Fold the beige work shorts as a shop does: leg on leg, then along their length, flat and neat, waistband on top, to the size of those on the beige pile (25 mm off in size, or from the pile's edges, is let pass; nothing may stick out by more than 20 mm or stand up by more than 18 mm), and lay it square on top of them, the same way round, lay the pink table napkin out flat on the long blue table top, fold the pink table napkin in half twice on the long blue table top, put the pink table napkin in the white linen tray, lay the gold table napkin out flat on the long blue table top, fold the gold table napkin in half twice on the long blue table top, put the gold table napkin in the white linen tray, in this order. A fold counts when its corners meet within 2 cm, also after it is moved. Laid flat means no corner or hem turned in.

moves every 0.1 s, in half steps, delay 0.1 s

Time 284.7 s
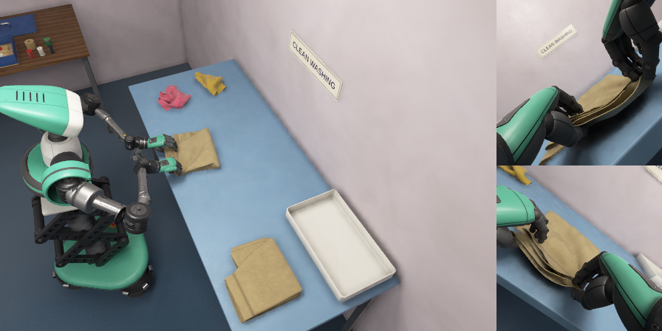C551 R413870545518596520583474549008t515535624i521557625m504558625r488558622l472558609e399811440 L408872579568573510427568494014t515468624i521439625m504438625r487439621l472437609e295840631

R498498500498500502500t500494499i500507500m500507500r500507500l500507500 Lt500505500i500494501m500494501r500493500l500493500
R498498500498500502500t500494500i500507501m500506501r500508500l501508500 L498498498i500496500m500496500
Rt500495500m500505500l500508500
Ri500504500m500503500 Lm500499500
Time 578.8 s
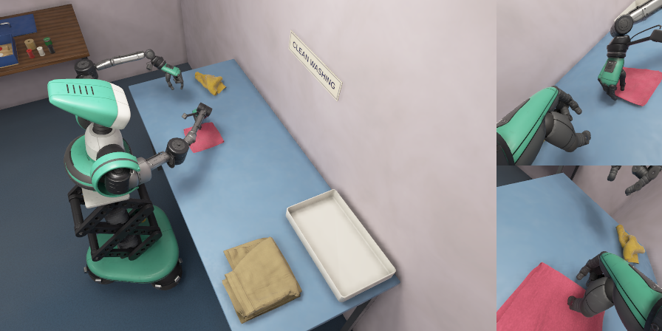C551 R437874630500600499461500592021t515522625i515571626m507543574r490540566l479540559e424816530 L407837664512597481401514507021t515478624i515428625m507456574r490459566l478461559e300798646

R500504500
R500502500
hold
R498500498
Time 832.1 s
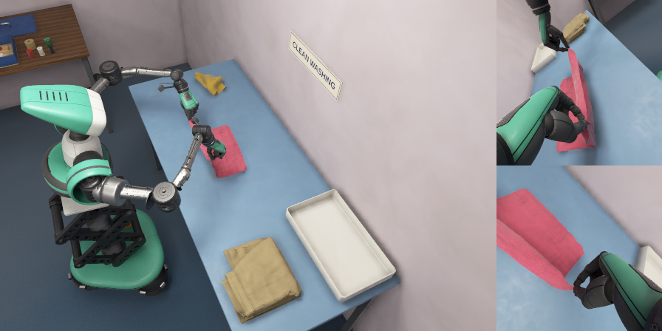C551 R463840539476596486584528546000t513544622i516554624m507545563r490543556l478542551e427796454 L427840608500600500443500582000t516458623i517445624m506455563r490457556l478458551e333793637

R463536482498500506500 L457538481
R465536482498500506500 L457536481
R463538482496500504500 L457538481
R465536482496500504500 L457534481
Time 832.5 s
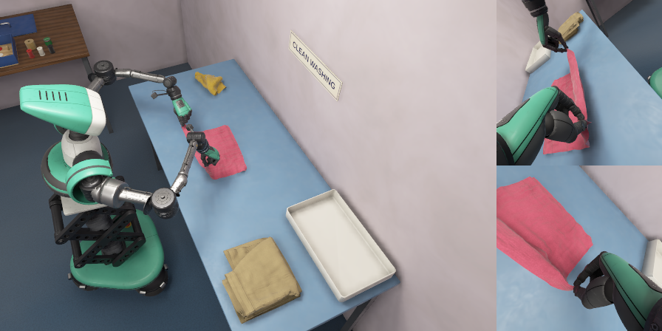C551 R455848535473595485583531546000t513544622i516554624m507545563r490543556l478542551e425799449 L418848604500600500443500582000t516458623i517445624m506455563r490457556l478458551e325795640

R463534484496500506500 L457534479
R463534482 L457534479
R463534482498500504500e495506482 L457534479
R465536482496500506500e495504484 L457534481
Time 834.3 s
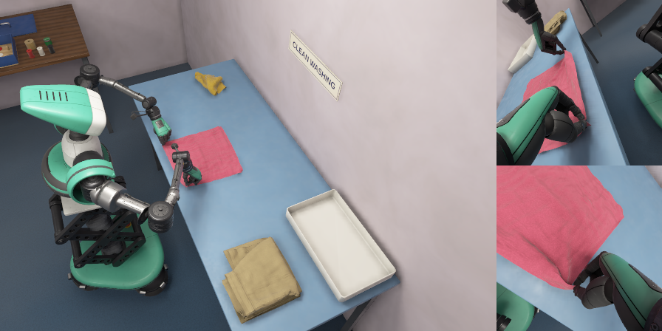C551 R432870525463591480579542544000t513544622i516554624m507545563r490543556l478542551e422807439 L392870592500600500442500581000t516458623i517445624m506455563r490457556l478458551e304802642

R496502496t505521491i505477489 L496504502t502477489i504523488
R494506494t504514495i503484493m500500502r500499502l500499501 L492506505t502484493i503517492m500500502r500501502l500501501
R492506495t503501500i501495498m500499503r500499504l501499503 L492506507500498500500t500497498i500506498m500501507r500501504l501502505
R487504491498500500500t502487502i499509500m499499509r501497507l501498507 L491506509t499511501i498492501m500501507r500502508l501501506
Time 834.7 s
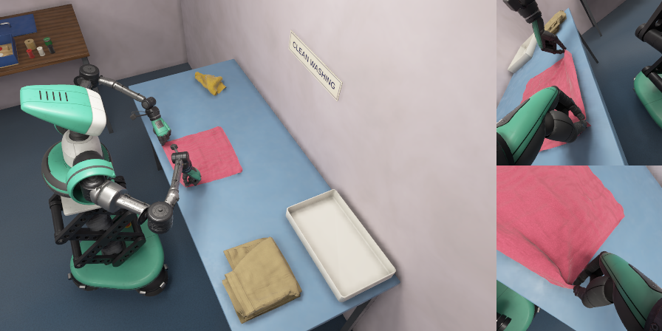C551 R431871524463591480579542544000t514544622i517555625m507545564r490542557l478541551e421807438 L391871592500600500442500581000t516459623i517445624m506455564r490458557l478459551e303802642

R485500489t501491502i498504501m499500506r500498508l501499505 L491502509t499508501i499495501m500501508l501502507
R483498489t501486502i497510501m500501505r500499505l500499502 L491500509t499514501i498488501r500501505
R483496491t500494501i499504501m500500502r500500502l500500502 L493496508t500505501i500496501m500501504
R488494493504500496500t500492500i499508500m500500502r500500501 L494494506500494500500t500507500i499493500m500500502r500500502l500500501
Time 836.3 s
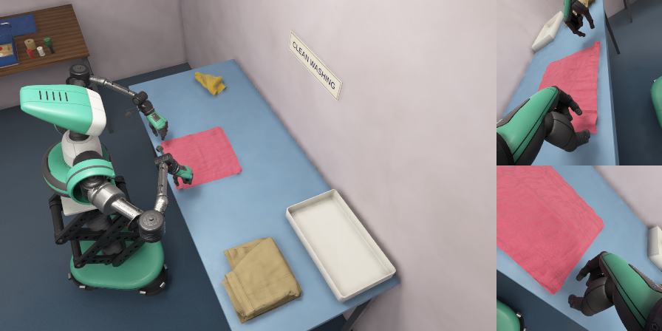C551 R427862520483598490586520547017t515525625i515569626m506544574r490540566l479540560e416805428 L389862595500600500420500559017t514476624i515431625m506456575r490460566l479461559e293801640

R500492500 L500492500500496500500
R500496500
R500498500
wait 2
B496501500
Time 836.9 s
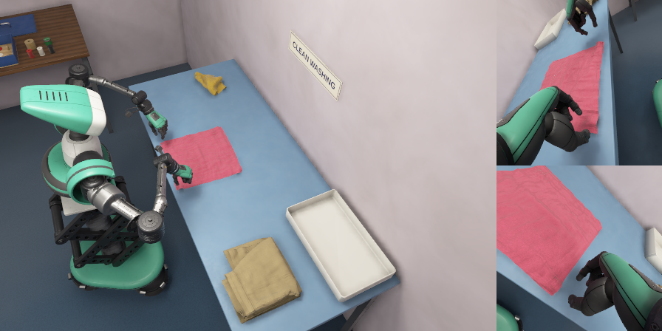C551 R427860520484598491586518548017t515525625i515569626m506544574r490540566l479540560e415804427 L388860595500600500418500557017t514476624i515431625m506456575r490460566l479461559e292800640

B485503500
B470505500
B456507500
B447509499
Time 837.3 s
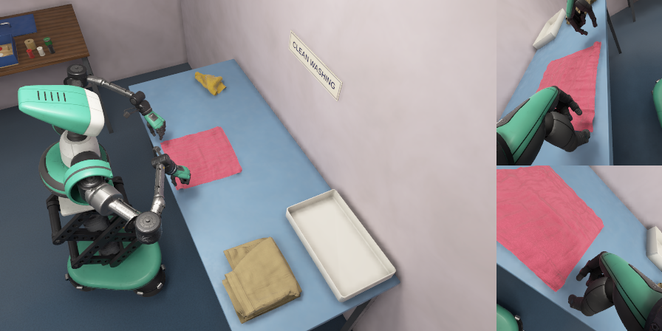C551 R423861519483598491586519548017t515525625i515569626m506544574r490540566l479540560e409804425 L384861594499600500418499557017t514476624i515431625m506456575r490460566l479461559e287800639

B444510499
B447509500
B456508500
B469506500
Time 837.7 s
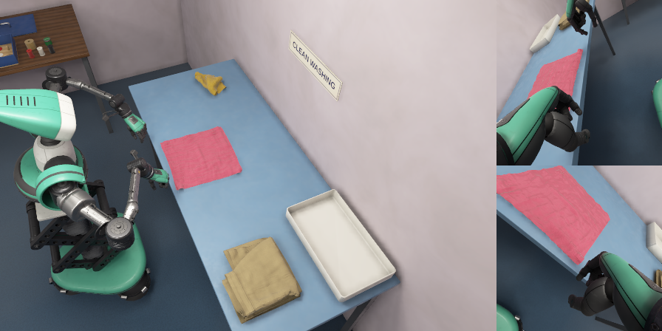C551 R398860512485598491586518548017t515525625i515569626m506544574r490540566l479540560e387804419 L360860587500600500418500558017t514476624i515431625m506456575r490460566l479461559e264800633

B485503500
hold
R508504501
hold
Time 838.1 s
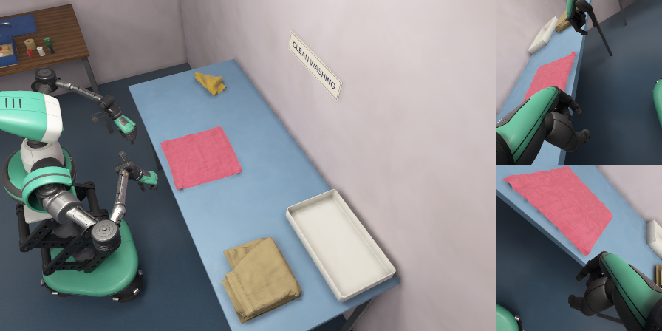C551 R390860510485598491586517548017t515525625i515569626m506544574r490540566l479540560e379804417 L352860585500600500418500557017t514476624i515431625m506456575r490460566l479461559e256800630

hold
hold
hold
hold
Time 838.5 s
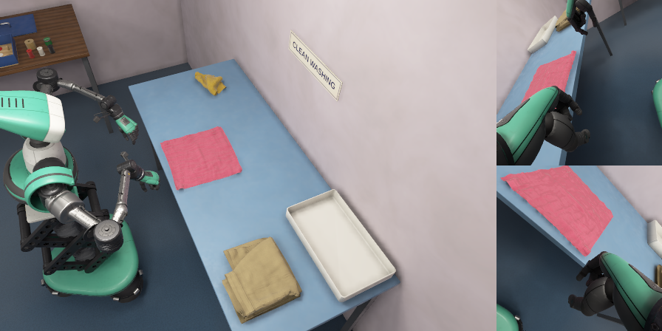C551 R391860510484598491586518548017t515525625i515569626m506544574r490540566l479540560e379804417 L353860585500600500418500558017t514476624i515431625m506456575r490460566l479461559e256800631

L502500500
hold
hold
R506500504500500498500 L508500501500496498500
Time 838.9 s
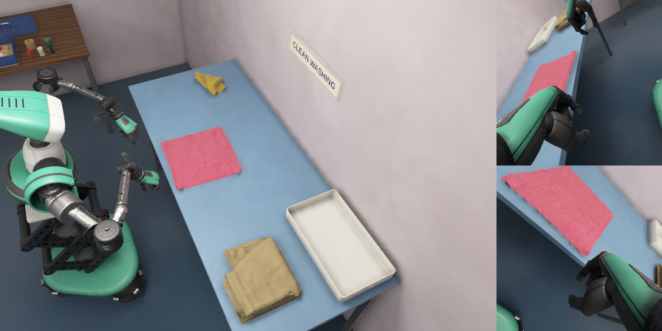C551 R391860510484598491586518547017t515525625i515569626m506544574r490540566l479540560e379804417 L353860585500600500418500558017t514476624i515431625m506456575r490460566l479461559e256800631

R514500507502500496500 L520500505500492498500
R525502514504502496500 L535502510500486496500
R533502518504502494500 L545502513500480494500
R539502521505502490500 L553502515500476494500
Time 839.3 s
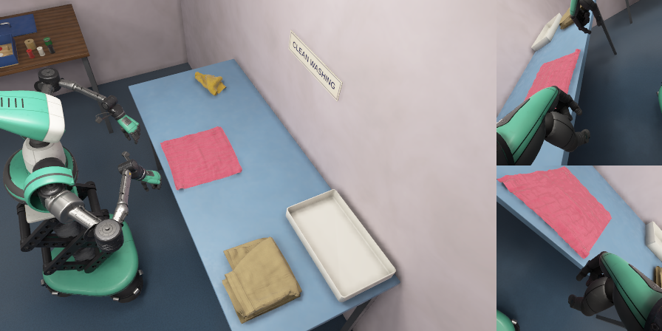C551 R394861512486599492587516547017t515525625i515569626m506544574r490540566l479540560e380805418 L356861586501600500415501553017t514476624i515431625m506456575r490460566l479461559e259800631

R544502523505502490500 L559502514499474492500
R546504525505502490500 L561504514499472492500
R546504523505502488500 L561504516499470492500
R544504523507502488500 L559504516499470492500
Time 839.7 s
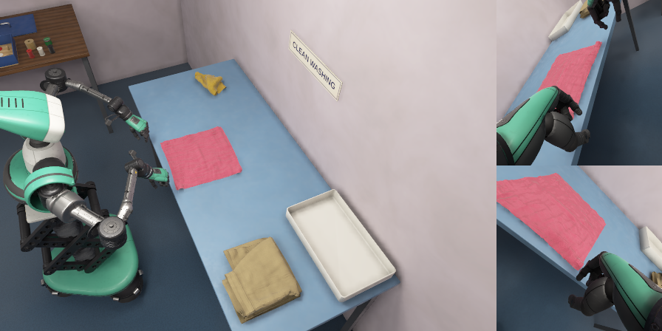C551 R402861516492600495588509546017t515525625i515569626m506544574r490540566l479540560e382806422 L367861589506600500408505539017t514476624i515431625m506456575r490460566l479461559e267801632

R541504521507502490500 L557504514499472490500
R539502521507502490500e507500516 L553502513501472490500e542502499
R537504520505502488500 L551502513501472492500
R535504520505502488500 L549504511499472492500
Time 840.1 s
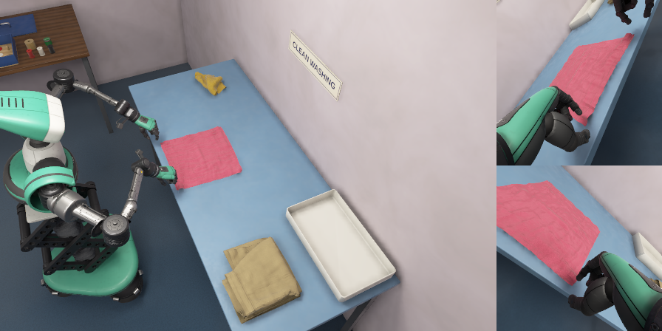C551 R412862522501600500589499545017t515525625i515569626m506544574r490540566l479540560e383807425 L381862593512599501402511516017t514476624i515431625m506456575r490460566l479461559e276802632

R533506518505502490500 L545506511499472492500
R531504516507502490500 L541504511499470492500
R527504514507502488500 L539502510499470490500
R525504512505502488500 L534504506499472492500
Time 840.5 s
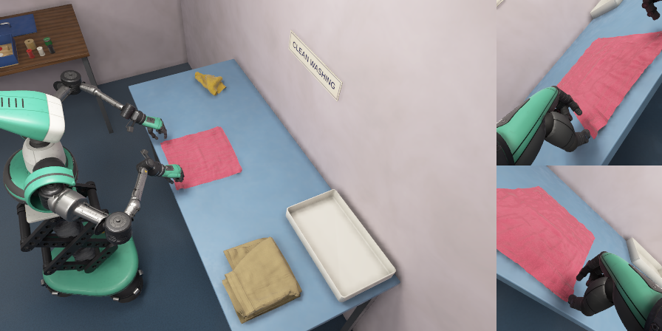C551 R420863526509600504589490544017t515525625i515569626m506544574r490540566l479540560e385809428 L391863595516599504401516495017t514476624i515431625m506456575r490460566l479461559e284804631

R521504513505502490500 L530504506501472492500
R519506511505500490500 L524506506501472492500
R514506507505502488500 L520506507499472492500
R512508507505502490500 L516508505499472492500e527510490
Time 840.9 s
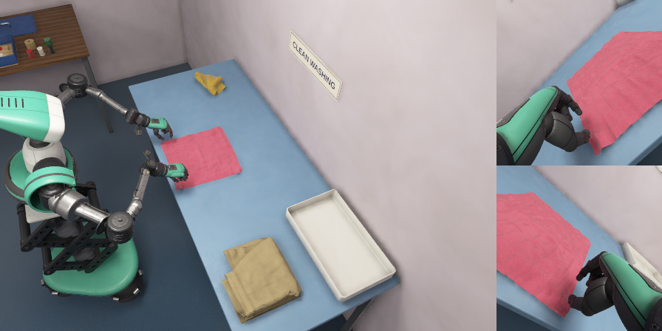C551 R425864528517598508589482543017t515525625i515569626m506544574r490540566l479540560e385811430 L398864597521598508406522475017t514476624i515431625m506456575r490460566l479461559e291808629

R512512507505502490500 L514510505499474492500
R516526507 L518526507
R521538509502500498500 L521540509
R517536509e503512512 L514538507
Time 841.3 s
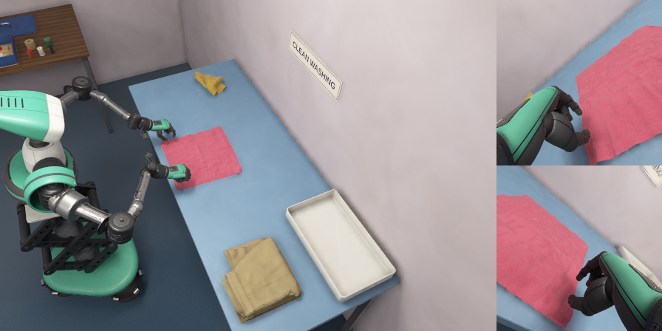C551 R428867530523597510588474541017t515525625i515569626m506544574r490540566l479540560e385813431 L401866598524597510412526460017t514476624i515431625m506456575r490460566l479461559e296811627

R508528503e503506508 L506528504
R500512500 L500514500
hold
hold
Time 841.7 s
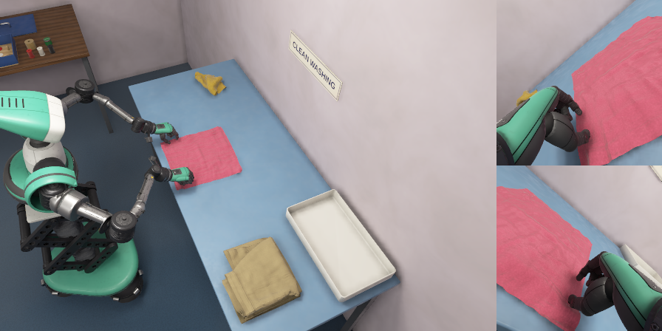C551 R431874531523597511588474541017t515525625i515569626m506544574r490540566l479540560e386815433 L404874599524597510412526460017t514476624i515431625m506456575r490460566l479461559e298813626

R500500500
L500500500500498500500
R500500500 L500500500
R500502500 L500502500
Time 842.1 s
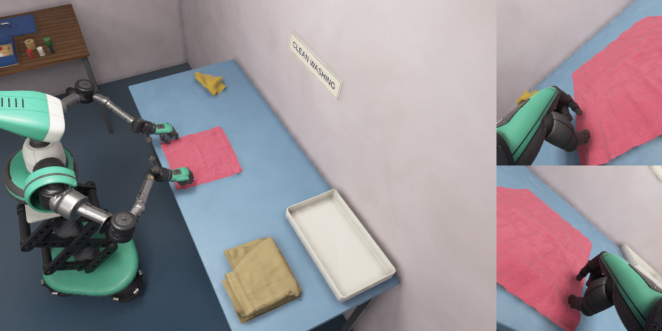C551 R431874531523597511588474541017t515525625i515569626m506544574r490540566l479540560e386815433 L404874599524597511413526459017t514476624i515431625m506456575r490460566l479461559e298814626

L500504500
R500502500
R500502500 L500502500
L500504500
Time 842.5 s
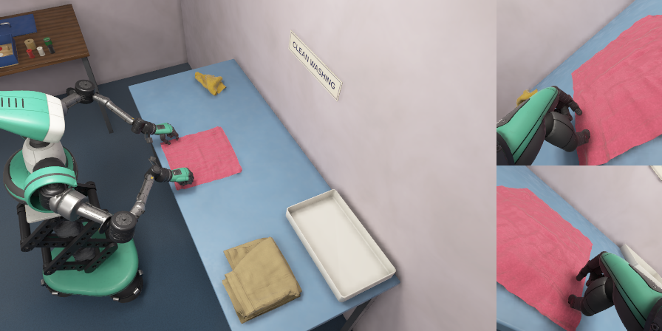C551 R431874531523597511588474541017t515525625i515569626m506544574r490540566l479540560e385815433 L404874599524597511413526459017t514476624i515431625m506456575r490460566l479461559e298814626

R500502500
Lt501500501
R500502500 L500504500
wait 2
Rt501499500
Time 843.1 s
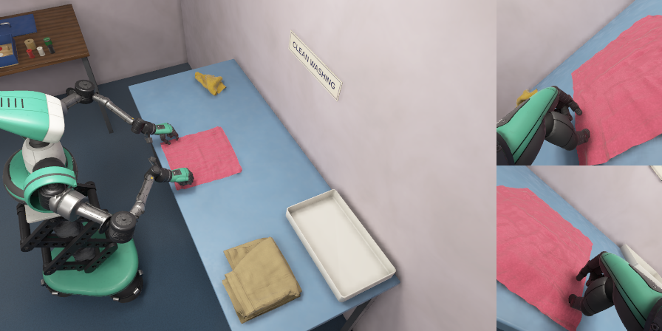C551 R431875531523597511588474541016t515525624i515569626m506544574r490540566l479540560e385815433 L404874599524597511413526459016t514475625i515431625m506456575r490460566l479461559e298814626

R500502500t501498500 L500506500
R496502498 L494504498t502502500
R492502495 L486504495
R488502493t500497500 L481504491
R488502493 L481502491
R488502493 L481502491t500505501
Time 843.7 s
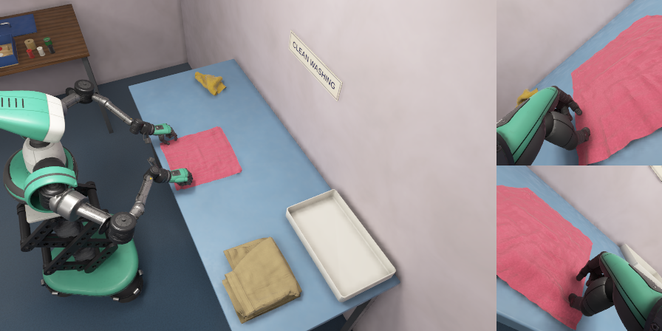C551 R429875530523597511588474541016t516526624i515569626m506544574r490540566l479540560e385816432 L402875598524597511413526459014t516473624i515431625m506456575r490460566l479461559e297814626

R488502493t500496501 L481502491
R488502493 L481504491t499505501
R488502493 L481504491t499505500
R486502493 L482504493t499506500
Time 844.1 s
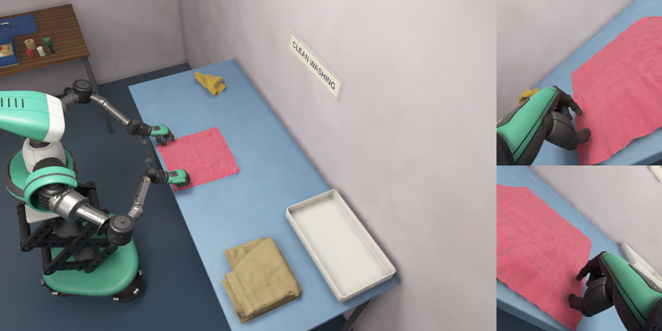C551 R427875529524597511588474541016t515525624i515569626m506544574r490540566l479540560e384816430 L398875596524596511413526459015t516474624i515431625m506456575r490460566l479461559e295815627

R488504493t499495501 L482504493
R488504493 L482504493t499506501
R488502493 L481504491
R488502493 L481504491t499505501
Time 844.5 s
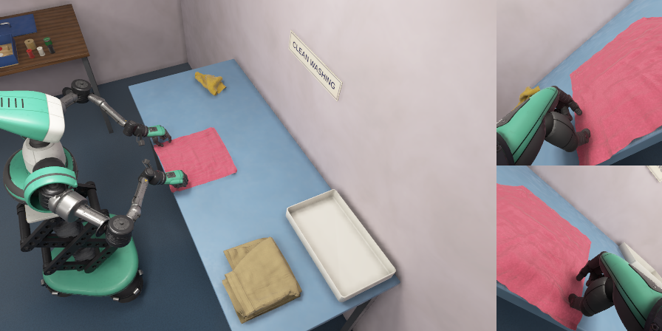C551 R424875528524597511588474541016t515526624i515569626m506544574r490540566l479540560e383816428 L395875595524596511413526459016t516475624i515431625m506456575r490460566l479461559e293815628

R488502493 L481504491t499506501
R488504493t500495501 L481504491
R490502493 L484504493t499506501
R492502497 L490504495
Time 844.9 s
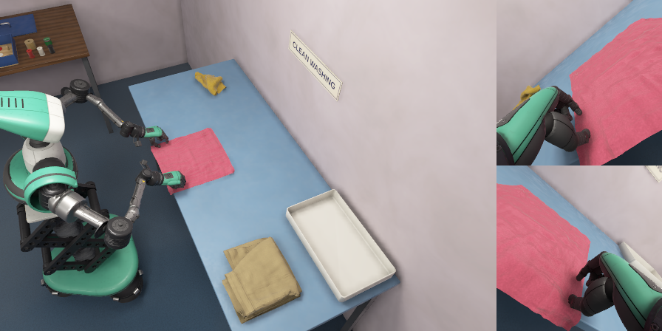C551 R421875526524597511588474541017t515525624i515569626m506544574r490540566l479540560e383816427 L391875593524596511413526459017t515476624i515431625m506456575r490460566l479461559e290815628

R496504498 L494504498t499505501
hold
R500504500
Lt499505501
hold
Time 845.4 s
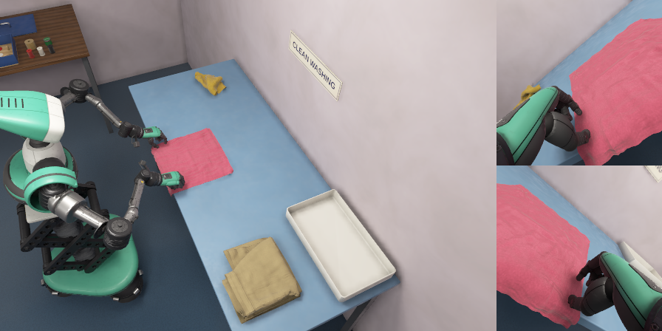C551 R420874525523597511588474541018t515524625i515569626m506544574r490540566l479540560e382816426 L389874592524597511413526459017t515476624i515431625m506456575r490460566l479461559e290815628

hold
R498496498502500496500 L498498500502500498500t499505501
R496486496503500492500 L494488500504500494500
R492476493505500488500t500497500 L486478499507500488500
R485472489509500483500t500500499i500502499 L478472499509502483500t500501500i500498500
R477482485511502477500t500502499 L472482496511500479500t501498499
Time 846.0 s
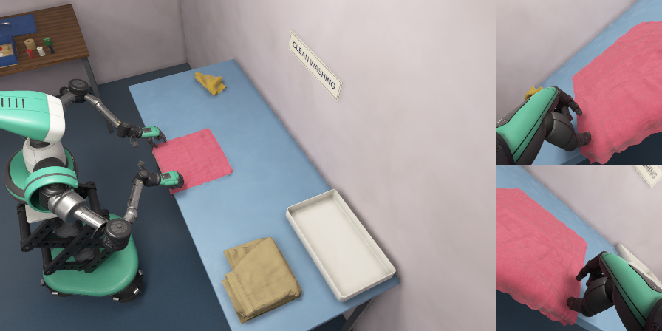C551 R420873525527595512587470540021t515521625i515569626m506544574r490540566l479540560e381816424 L389873593527596512413529459021t514480625i515431625m506456575r490460566l479461559e288815629

R473496484512502475500i500502500 L467496492512500475500i500498500
R467504482512500473500t500499500i500503501 L463506488512500473500t501500499i500498500
R463506478512500473500t500497500i500504500 L459506485512500473500i499497500
R456508477512500473500e481516481 L455506483512500473500t500503500i500497500e474516498
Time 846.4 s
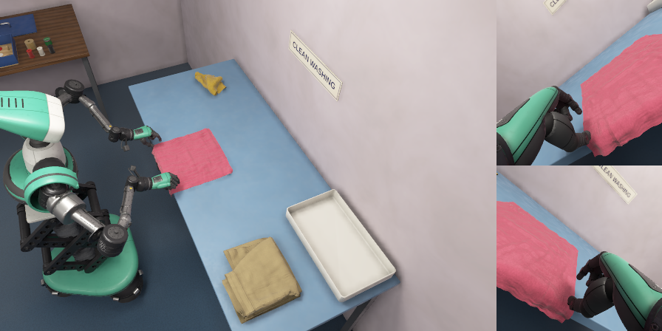C551 R415870522544587520579451536021t515522624i515572625m506544574r490540566l479540560e378819420 L382870591544588521420548463021t515478624i515429625m506456575r490460566l479461559e281817629

R456508477512500473500e483516485 L453508481514500473500e478516497
R461508479512500473500t500497500i499503500e485520489 L455508485514500473500t500503500i500497500e482520495
R465512480512500473500 L461512486512500473500
R473514486512500473500i500502500 L471514490512500473500t500502500i500497500
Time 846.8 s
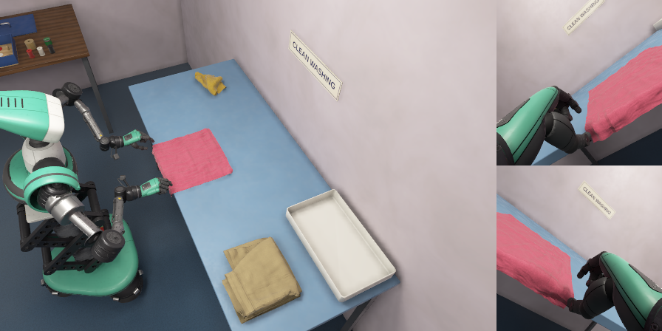C551 R407871517560575527568434531026t515519624i515575625m506544574r490540566l479540560e374822416 L373871588560575528432566469025t515481624i515425626m506456574r490460566l479461559e276821629

R481516491512500473500 L479518491512502473500
R486524493512500473500 L484526493512502475500t500501500i500499500
R486532493512500473500 L486532495512500475500
R490536495510500475500 L490536497510500475500
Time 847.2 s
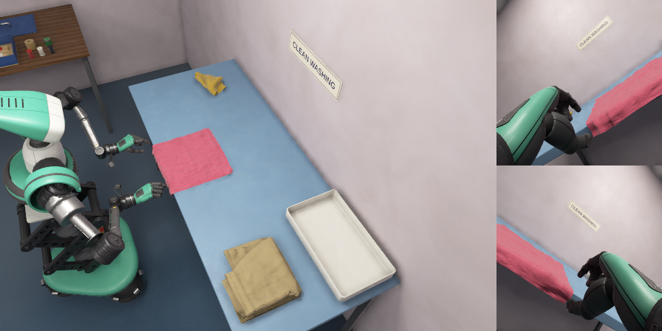C551 R402874515573559533554419525029t515517624i515577625m506544574r490540566l479540560e372829418 L369874587573559534446580475029t515483624i515423625m506456574r490460566l479461559e275827627

R492536497509500479500 L492534497511500479500
R496528498507500486500 L496528498507500486500
R498520498505500490500 L498520500505500490500
R500510500 L498510500
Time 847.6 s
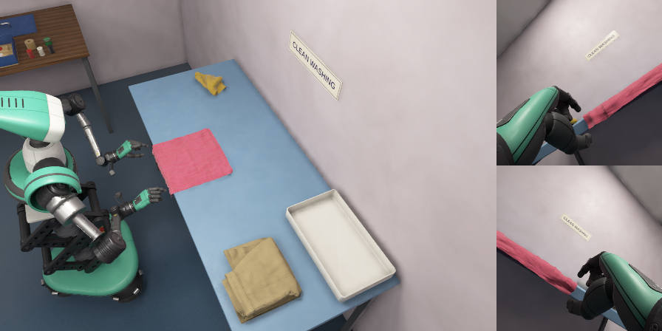C551 R401880514581545537541411519029t515517624i515577625m506544574r490540566l479540560e371836422 L367880586581545537459589481029t515483624i515423625m506456574r490460566l479461559e278834623

R500504500502500498500e505500508
L500500500500500500500
hold
L502500500
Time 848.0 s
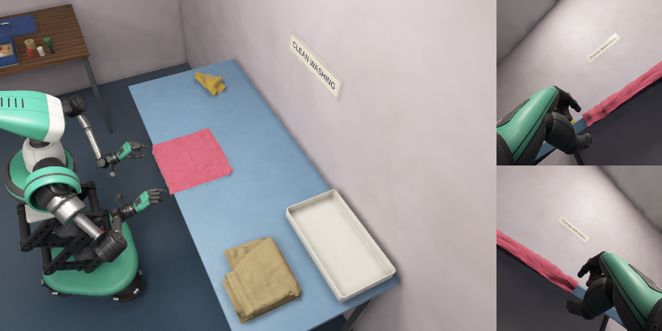C551 R401881514582542538538409517029t515517624i515577625m506544574r490540566l479540560e371837424 L367881586582543538461590483029t515483624i515423625m506456574r490460566l479461559e279836622

R508500503 L508500503e510498501
R516498507498498502500 L517500509500498498500e514498499
R527500512 L527500512e514500499
R533500516500500500500 L533500514e514498499
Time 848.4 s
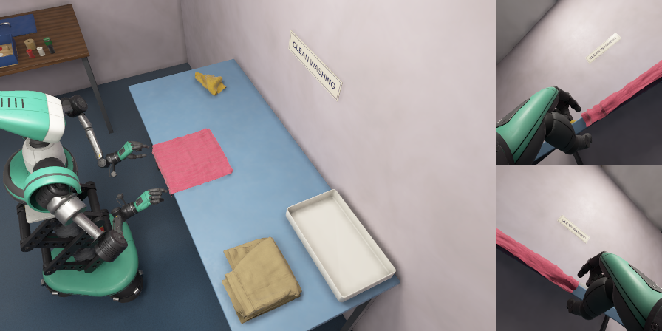C551 R402882514582542538538409518029t515517624i515577625m506544574r490540566l479540560e372836424 L368882587582543538461591483029t515483624i515423625m506456574r490460566l479461559e280836622

R535502518 L535500518
R535498518 L535498518
R531500514 L531500514
R525500510 L527500512
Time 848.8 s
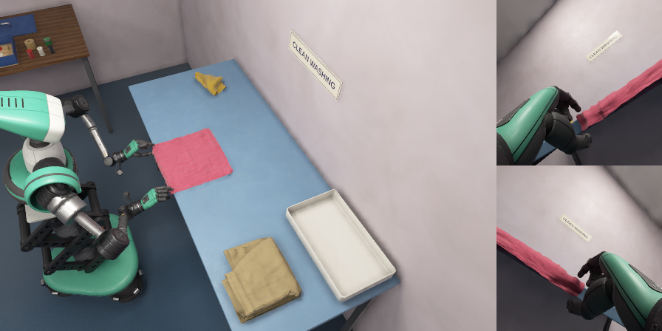C551 R410882518582543538539410518029t515517624i515577625m506544574r490540566l479540560e373836426 L376882591582542538462591482029t515483624i515423625m506456574r490460566l479461559e283835622

R516500507 L518500507
R508498505t500502500i500498500 L508500503t500498500i500503500
R502496502t500504500i500497500 L502496502t500495500i500505500m500500499
R498494500t501510499i501491499m500500498r500501498l500500498 L498494500t500498500i500502500m500501500
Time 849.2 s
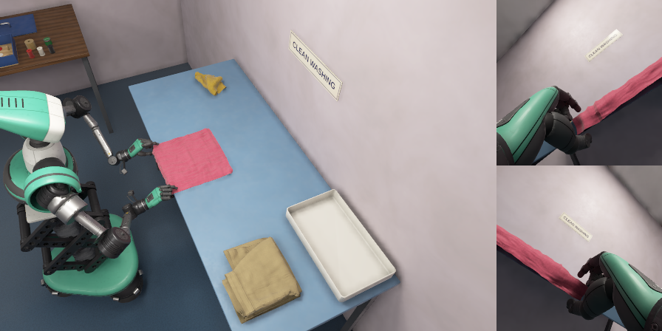C551 R414882520582543538539410518029t515517624i515577625m506544574r490540566l479540560e374836427 L380882592582542538462591482028t515483624i515423625m506456574r490460566l479461559e285836621

R498492498t500503500i500497500m500499500r500501500l500499500 L496492498t500497500i500503500
R498492498t500507499i500494499m500500499l500500499 L496492498t501489498i501511498m500500498r500500498l500500498
R498492498t500507499i500496500m500500499r500500499l500500499 L498492498t502479495i503521495m500500497r500500497
R498492498m500500497r500500498 L498492498t502475494i503521494m500500497r500500497l501500497
